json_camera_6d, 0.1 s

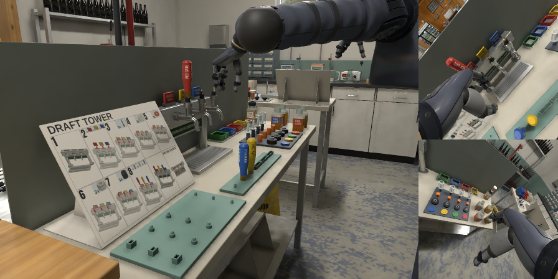R 633 -378 1421, 0 97 26, -65 -19 73, 96, tips 15 -12 123, 21 106 124, 4 106 125, -13 107 122, -28 104 102. L 64 -175 1060, 0 97 26, 72 18 -67, 44, tips 16 -17 124, 24 -76 125, 6 -76 126, -10 -40 66, -22 -39 60. Base. Camera 1233, 0 -97 -26
{"right": {"position": [0.633, -0.378, 1.421], "rotation": [-0.758, 0.172, -0.630, -0.653, -0.194, 0.732], "gripper": 0.096, "thumb": [0.015, -0.012, 0.123], "index": [0.021, 0.106, 0.124], "middle": [0.004, 0.106, 0.125], "ring": [-0.013, 0.107, 0.122], "little": [-0.028, 0.104, 0.102]}, "left": {"position": [0.064, -0.175, 1.060], "rotation": [0.693, -0.189, 0.695, 0.721, 0.181, -0.669], "gripper": 0.044, "thumb": [0.016, -0.017, 0.124], "index": [0.024, -0.076, 0.125], "middle": [0.006, -0.076, 0.126], "ring": [-0.010, -0.040, 0.066], "little": [-0.022, -0.039, 0.060]}, "base": [0.000, 0.000, 0.000]}

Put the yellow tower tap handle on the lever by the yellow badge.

{"right": {"position": [0.632, -0.378, 1.422], "rotation": [-0.758, 0.172, -0.630, -0.653, -0.194, 0.732], "gripper": 0.096, "thumb": [0.015, -0.012, 0.123], "index": [0.021, 0.106, 0.124], "middle": [0.004, 0.106, 0.125], "ring": [-0.013, 0.107, 0.122], "little": [-0.028, 0.104, 0.102]}, "left": {"position": [0.088, -0.139, 1.062], "rotation": [0.475, -0.235, 0.848, 0.880, 0.117, -0.461], "gripper": 0.044, "thumb": [0.016, -0.017, 0.124], "index": [0.024, -0.076, 0.125], "middle": [0.006, -0.076, 0.126], "ring": [-0.010, -0.040, 0.066], "little": [-0.021, -0.039, 0.060]}, "base": [0.000, 0.000, 0.000]}
